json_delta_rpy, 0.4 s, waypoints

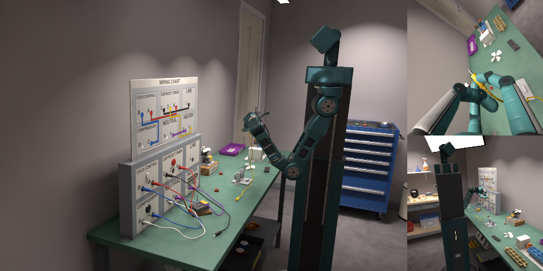R -45 -387 1178, -83 -35 -44, 38 24 -90, 20, tips 0 29 106, 10 6 149, -12 7 152. Base. Camera 1639 91 1504, -89 -40 -21, -42 91 3

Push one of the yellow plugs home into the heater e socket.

{"arm": {"position": {"x": 114.4, "y": -45.9, "z": -66.5}, "rotation": {"roll": 3.1, "pitch": -6.4, "yaw": 26.1}, "grip": 0.03, "thumb": {"thumb_x": 0.0, "thumb_y": -0.1, "thumb_z": 0.1}, "index": {"index_x": -12.7, "index_y": -6.3, "index_z": -8.2}, "middle": {"middle_x": 13.5, "middle_y": -6.0, "middle_z": -7.3}}, "base": {"forward": 0.1, "left": 0.0, "turn_left": 0.0}}
